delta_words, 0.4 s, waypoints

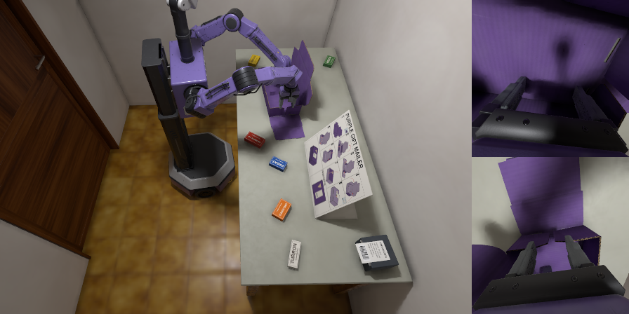R 265 1105 1034, 1 100 0, -99 1 -12, 57. L 278 1174 1216, 17 98 2, -12 0 99, 94. Base. Camera 1193, -1 85 53, 100 1 0

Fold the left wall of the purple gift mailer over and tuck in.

R right 5 down 13 near 1 tipleft 1 open 2 L left 2 up 79 away 23 tipleft 1 close 34 B500500500
